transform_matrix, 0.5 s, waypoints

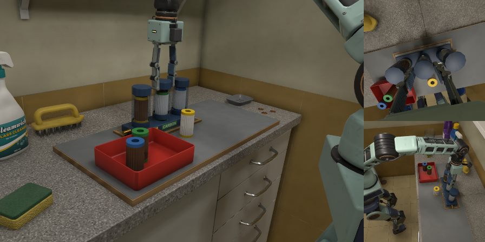R 550 -307 1044, -1 0 -100, -39 -92 1, 57. Base. Camera 244 553 1268, 25 -90 -36, -95 -29 7
matrix: 0.920 -0.392 -0.006 0.550 -0.392 -0.920 -0.004 -0.307 -0.004 0.006 -1.000 1.044; gripper: 0.057
base: 0.000 0.000 0.000

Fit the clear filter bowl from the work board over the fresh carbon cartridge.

matrix: 0.487 -0.873 -0.013 0.550 -0.873 -0.487 -0.001 -0.305 -0.006 0.012 -1.000 1.042; gripper: 0.047
